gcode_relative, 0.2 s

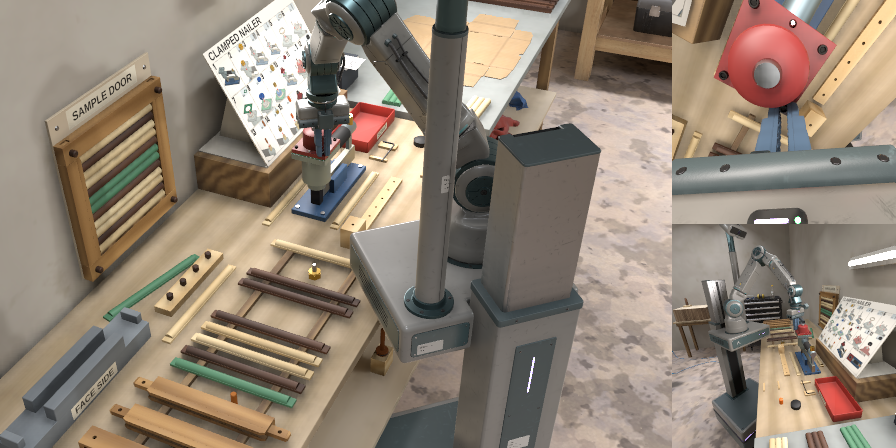R 441 190 191, 0 0 -100, -11 -99 0, 7. Base. Camera -1114 655 1179, 77 -24 -59, -31 -95 -1

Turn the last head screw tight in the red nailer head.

G91 G1 X0.8 Y1.5 Z0.0 A-0.1 B0.0 C-21.5 S0.0
